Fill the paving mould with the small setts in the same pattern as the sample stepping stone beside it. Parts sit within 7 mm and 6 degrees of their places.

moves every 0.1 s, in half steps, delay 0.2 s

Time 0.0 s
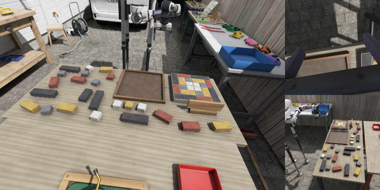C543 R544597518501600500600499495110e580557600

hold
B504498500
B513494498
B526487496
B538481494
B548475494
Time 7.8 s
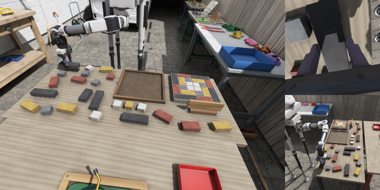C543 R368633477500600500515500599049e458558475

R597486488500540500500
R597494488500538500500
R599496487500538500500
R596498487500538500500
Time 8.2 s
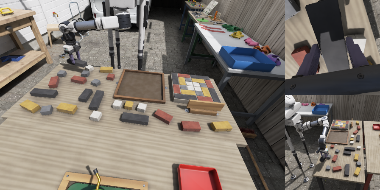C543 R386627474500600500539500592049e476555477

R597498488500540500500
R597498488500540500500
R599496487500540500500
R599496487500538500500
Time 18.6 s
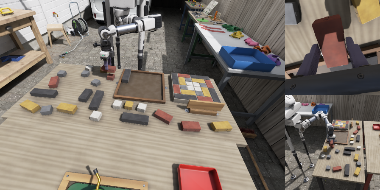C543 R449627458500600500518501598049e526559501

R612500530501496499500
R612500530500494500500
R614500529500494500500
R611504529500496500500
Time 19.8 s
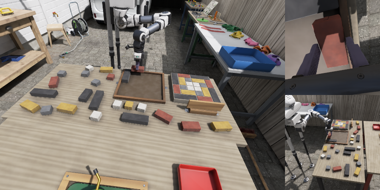C543 R499633471500600500511500599049e550563545

R499502499
R496506499499500499500
R496514499
R499522499
R497528500499500501500
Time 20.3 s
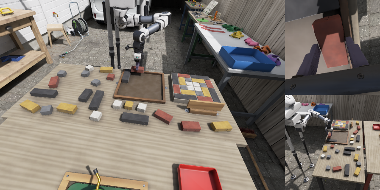C543 R498634471500600500511500599049e550563545

R493528502
R493524504
R494518506
R499514504
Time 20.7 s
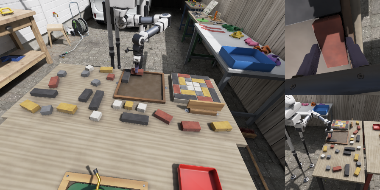C543 R497640471500600499511501599049e550566544

R499510504
R499508501500500500515
hold
hold
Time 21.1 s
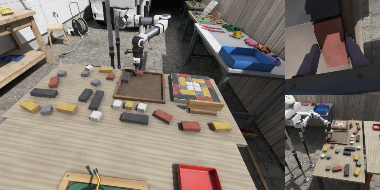C543 R497642472500600499511501599049e550567544

hold
hold
hold
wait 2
R501486501
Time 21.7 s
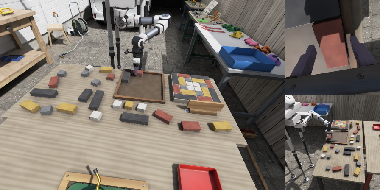C543 R497643472500600499511501599064e550568544

R499472501
R483462503e496490493
R461460506501496501500e494486483
R429468510501494501500e489484465
R408476512501492499500e482482441
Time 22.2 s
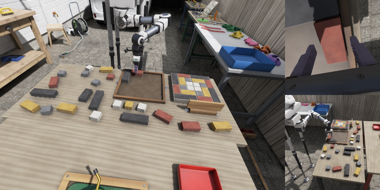C543 R497639472500600499511501599064e550566544

R394488515501492499500
R391494515500492500500
R393500516501492501500
R393500516501492501500
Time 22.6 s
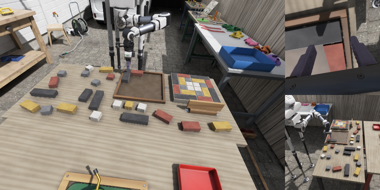C543 R479633474501600500506500600064e547562534

R393500516501492501500
R393500516500492500500
R397502515500492500500
R408504515501494501500
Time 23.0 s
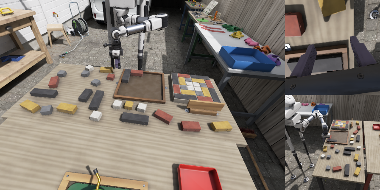C543 R457633478500600500500500600064e538561517

R432506510501494501500
R456506505
R479504502
hold
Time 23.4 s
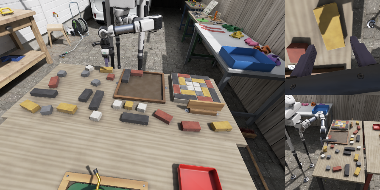C543 R438634481500600501495499600064e526561501

hold
hold
hold
R500510500
R499522501
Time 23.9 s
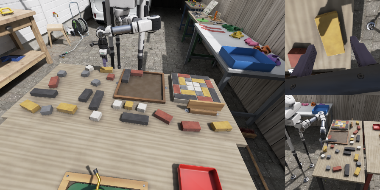C543 R436634481500600501494499600064e524561499

R497534500499498501500
R497540500
R500534500
R500524500
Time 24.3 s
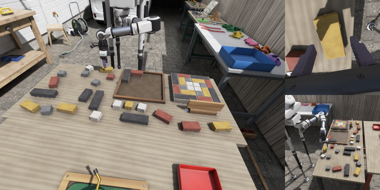C543 R435638481500600500494500600064e524563498

R500512500
hold
hold
hold
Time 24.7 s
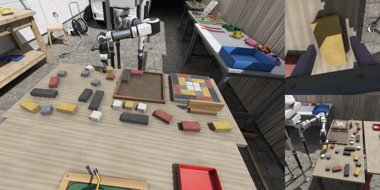C543 R435643481499600500493500600064e523565498

R500500500500500500460
R500500500500500500460
R500500500500500500460
R500500500500500500460
R501500501500500500460
R500504500500500500472
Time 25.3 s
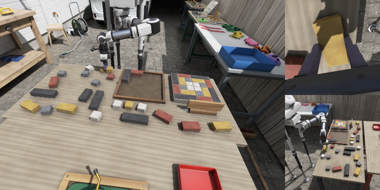C543 R435643481499600500493500600036e523565498

hold
hold
R500494500
R500480500
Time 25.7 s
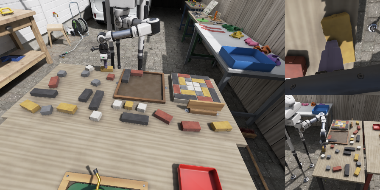C543 R435643481499600500493500600000e523565498

R506458497500496500500
R514438494500490500500
R527436487500480500500e523472531
R543448478501470499500e530478538
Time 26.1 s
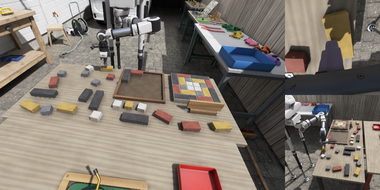C543 R436637481499600500492500600000e524563498

R552466472501462499500
R556478471500460500500
R555488472500460500500
R555494472500460500500
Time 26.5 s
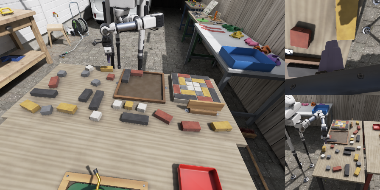C543 R443628477500600500474500597000e529558506

R555498472501460499500
R556500471501460499500
R557500472500460500500
R556500471499460499500
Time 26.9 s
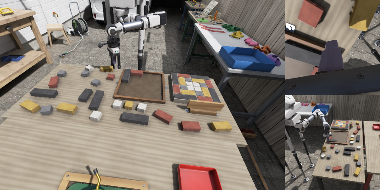C543 R456626470500600500445500583000e535556513

R555500472499460499500
R555500472500460500500
R557500472500460500500
R556502471501460499500
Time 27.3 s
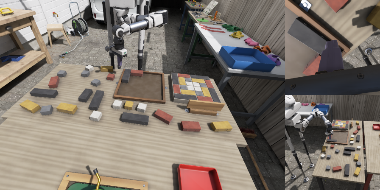C543 R467626465500600500424500565000e538556519

R555502472501460499500
R555504472500460500500
R555508472500460500500
R555514472500460500500
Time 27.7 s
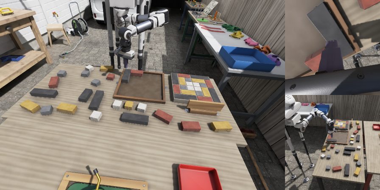C543 R479627459500600501409500540000e541555523

R548520476500464500500
R536524482500474500500
R520520488499486499500
R507512496
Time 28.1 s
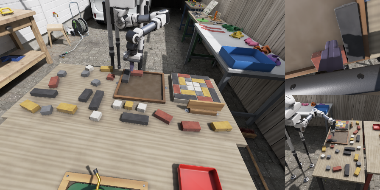C543 R489630453500600501401499515000e542556526

hold
R500500500500500500500
hold
R493500504500504500540
R479500513500514500540
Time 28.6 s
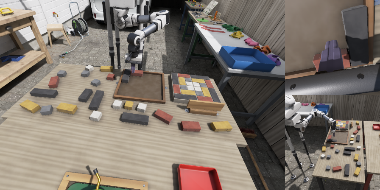C543 R491632452500600500401500511000e542558526

R464498521500526500540
R452498526500534500540
R448500531500536500540
R447500532500538500540e496510487
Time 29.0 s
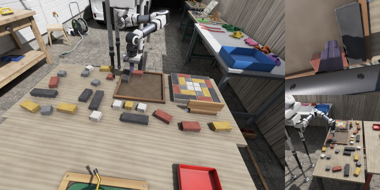C543 R487632455500600500402500520000e542557526

R447500532500538500539e494508486
R445500531500538500500
R445500531500538500500
R445500531501540501500
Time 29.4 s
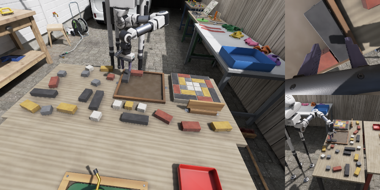C543 R476632461501600500411500545053e541558523

R447500532501540501500
R445500531500538500500
R445500531500538500500
R445500531500538500500
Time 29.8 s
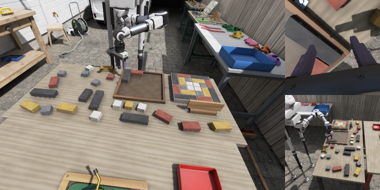C543 R465632467500600500426500568064e539558519

R447500532501538501500
R447500532501538501500
R447500532500538500500
R445502531500538500500
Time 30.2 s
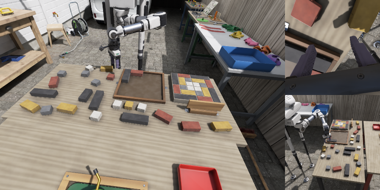C543 R456632473501600500444500583064e535558513

R445502531500538500500
R447504532500538500500
R452506529499534501500
R462510522501528501500
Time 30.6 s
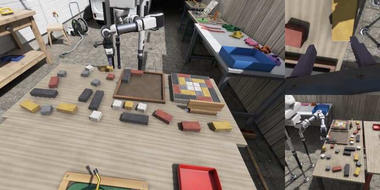C543 R443632480501600500472500596064e529558505

R476508513501518501500
R489504506
hold
hold
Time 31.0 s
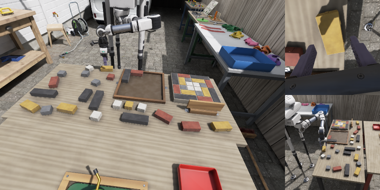C543 R435634485501600500492500600064e524560499

R500512500
R501524501
R501536501
R500542500
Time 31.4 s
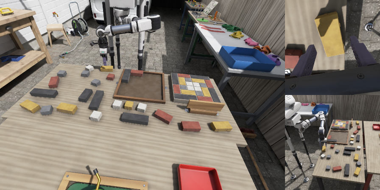C543 R435635485500600500492500600064e524560499

R500536500499500501500
R500526500
hold
R500504500
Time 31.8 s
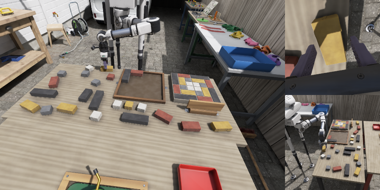C543 R435643485500600500492500600064e523564498

hold
hold
R500500500500500500460
R500500500500500500460
R500500500500500500460
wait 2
R500500500500500500460
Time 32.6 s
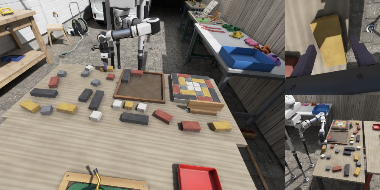C543 R435644485500600500492500600060e524565498

R500504500501500499490
R499504501501500499476
hold
hold
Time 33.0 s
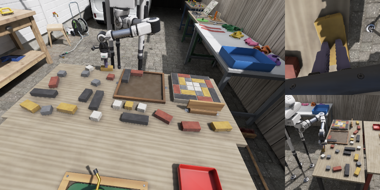C543 R435643485500600500492500600013e523564498

hold
hold
hold
hold
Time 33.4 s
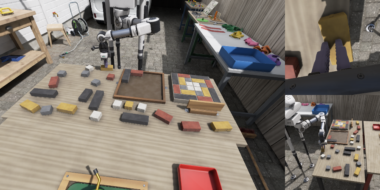C543 R435643485501600500492500600006e523564497

R500496500
R501482499
R506460497499498501500
R513438493499492501500
